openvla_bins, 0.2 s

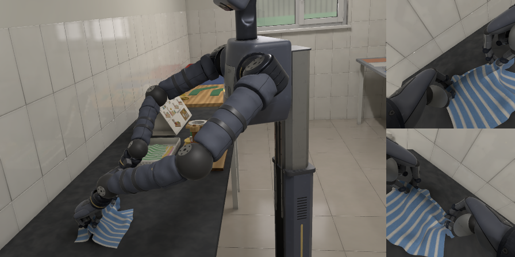R -304 270 1364, 1 98 17, -100 1 4, 0, tips 18 41 123, 25 56 126, 10 55 125, -10 43 56, -22 42 51. L -332 326 1225, 7 87 48, 96 8 -28, 0, tips 18 -47 120, 24 -59 126, 7 -57 125, -10 -43 56, -22 -42 51. Base. Camera 706, -8 -95 -31

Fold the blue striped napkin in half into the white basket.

128 129 129 128 128 128 0 128 128 128 128 128 128 128 128 128 128 128 128 128 128 128 128 127 128 128 128 128 0 128 128 128 128 128 128 128 128 128 128 128 128 128 128 128 128 128 128
